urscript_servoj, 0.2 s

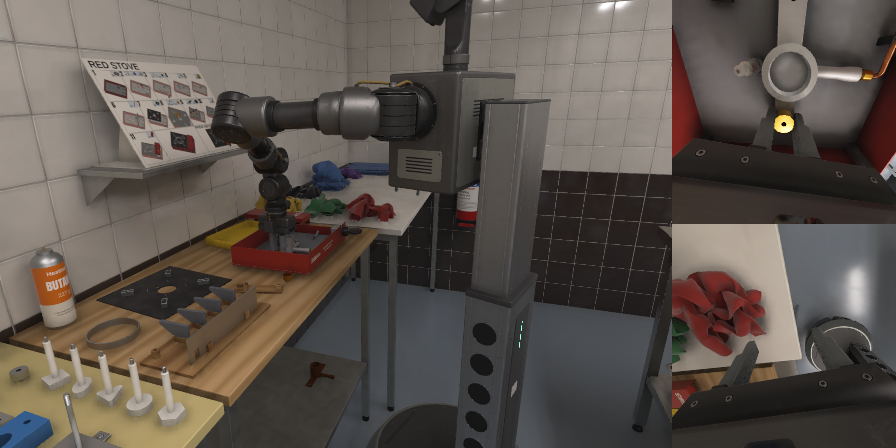R joints 101 59 -119 132 -72 -18 50, 403 -381 133, 16 -7 -98, -93 -34 -13, 76. L joints 92 27 -125 101 -56 -4 -97, 493 235 40, 0 0 -100, -98 -20 0, 23. Torso joints 859. Camera -444 1059 513, 62 -73 -30, -77 -64 -2
servoj([1.7614, 1.0341, -2.0711, 2.3020, -1.2592, -0.3225, 0.8810]) # right
rq_move(79) # right
servoj([1.6043, 0.4793, -2.1871, 1.7602, -0.9731, -0.0766, -1.6968]) # left
rq_move(201) # left
set_torso([0.859])

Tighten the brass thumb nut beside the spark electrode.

servoj([1.6032, 0.4794, -2.1859, 1.7585, -0.9736, -0.0761, -1.6894]) # left
rq_move(148) # left
